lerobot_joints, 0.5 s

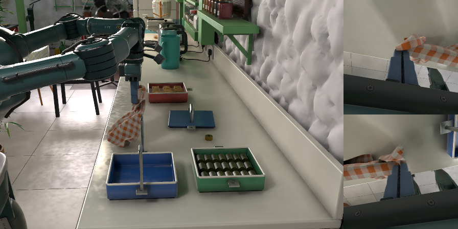R joints 101 5 -90 75 -79 93 -99, 474 41 174, 0 1 -100, -18 -98 -1, 2. L joints 104 42 -96 90 -79 93 -142, 502 212 172, -1 -1 -100, -18 -98 1, 2. Torso joints 507. Base. Camera 329 -1102 534, 21 92 -34, 97 -23 0
{"right_j1.pos": 100.9, "right_j2.pos": 5.0, "right_j3.pos": -90.3, "right_j4.pos": 75.2, "right_j5.pos": -79.4, "right_j6.pos": 92.8, "right_j7.pos": -99.5, "right_grip.pos": 2, "left_j1.pos": 104.1, "left_j2.pos": 41.8, "left_j3.pos": -96.4, "left_j4.pos": 89.8, "left_j5.pos": -79.0, "left_j6.pos": 93.1, "left_j7.pos": -142.5, "left_grip.pos": 1, "t1.pos": 507.5, "forward.pos": 0.0, "left.pos": 0.0, "turn_left.pos": 0.0}

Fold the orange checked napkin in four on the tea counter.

{"right_j1.pos": 95.7, "right_j2.pos": 0.7, "right_j3.pos": -93.4, "right_j4.pos": 57.2, "right_j5.pos": -83.4, "right_j6.pos": 90.0, "right_j7.pos": -113.5, "right_grip.pos": 0, "left_j1.pos": 97.9, "left_j2.pos": 31.3, "left_j3.pos": -97.6, "left_j4.pos": 70.5, "left_j5.pos": -83.0, "left_j6.pos": 89.0, "left_j7.pos": -151.4, "left_grip.pos": 0, "t1.pos": 507.4, "forward.pos": 0.0, "left.pos": 0.2, "turn_left.pos": 0.0}
